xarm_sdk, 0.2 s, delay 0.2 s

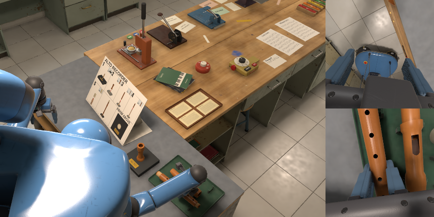R 302 -568 59, 21 18 -96, 65 -76 0, 27. L 635 54 219, 0 0 -100, 0 -100 0, 94. Base. Camera -480 -320 1409, 70 -12 -71, -10 -99 6
right.set_servo_cartesian([302.3, -568.4, 58.9, 179.9, -15.7, 40.9])
right.set_gripper_position(242)
left.set_servo_cartesian([635.5, 54.1, 219.1, -180.0, 0.0, 0.0])
left.set_gripper_position(850)
base.move(0.0, 0.0, 0.0)

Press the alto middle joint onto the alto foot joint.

right.set_servo_cartesian([304.2, -571.6, 83.0, 182.5, -5.6, 52.2])
right.set_gripper_position(5)
left.set_servo_cartesian([635.7, 54.4, 219.1, -180.0, 0.0, 0.0])
base.move(0.1, 0.1, 0.0)
